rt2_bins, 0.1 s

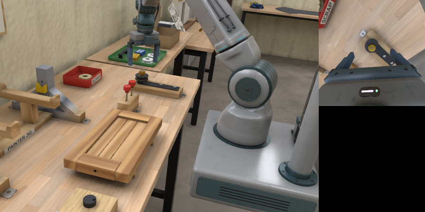R 475 -350 124, 1 -1 -100, -67 -74 0, 110. Base. Camera 133 819 514, 19 -88 -44, -96 -25 8

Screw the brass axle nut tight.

0 124 132 142 128 129 143 0 128 128 128
